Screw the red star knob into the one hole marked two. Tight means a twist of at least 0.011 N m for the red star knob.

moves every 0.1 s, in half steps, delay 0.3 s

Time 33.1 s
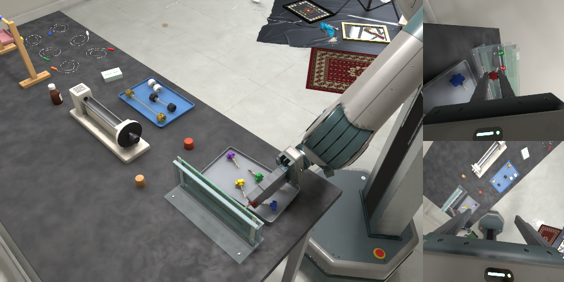C545 R489577495500600500512500599128e548523555 L525701393424531443476405481028e561619375

L504498502
L504498502520492514500
L504498502555478542500
L502498501590466566500
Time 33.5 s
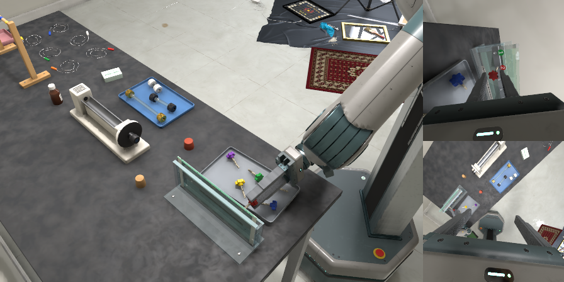C545 R489577495500600500512500599128e548523555 L525701393423530443477405481038e561620375

L502496501608458582500
L503496499615454588500
L502496501618454589500e562530466
L502496501618454589500
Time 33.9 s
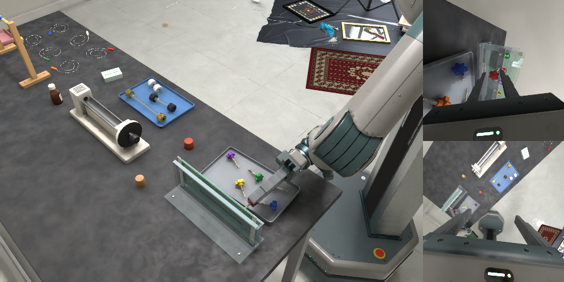C545 R489577495500600500512500599128e548523555 L525701393424531443508417444038e568623370

L502496501620454590500
L502496501618452589500
L502498501618452589500e560528483
L503498499618452589500
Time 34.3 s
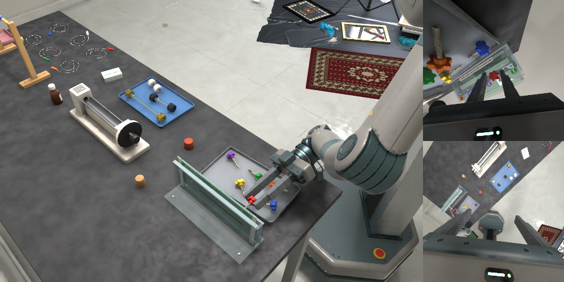C545 R489577495500600500512500599128e548523555 L525701393424531443554483418038e578628365

L503498499620452590500
L502498501620452590500
L502496501618454589500e555526494
L502496501617452591500
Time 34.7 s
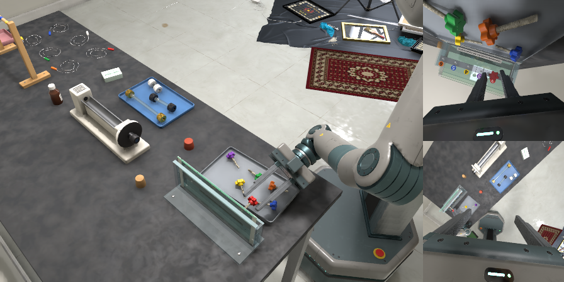C545 R489577495500600500512500599128e548523555 L525701393424531443562560450038e588633362

L502496501618452589500
L502498501620452590500e555528503
L502498501620454590500
L502498501618452589500
